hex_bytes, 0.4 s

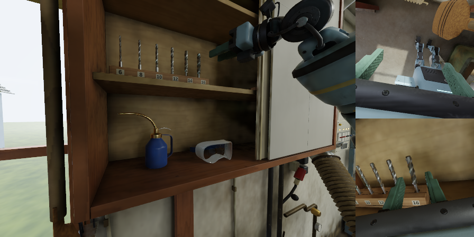R 135 -199 415, -60 -4 80, 80 0 60, 38. L -351 57 93, 0 100 0, 92 0 39, 110. Camera 1487, 0 4 100, 100 0 0

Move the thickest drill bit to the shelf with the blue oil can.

8097E1894800800800A7A800800800800800800000
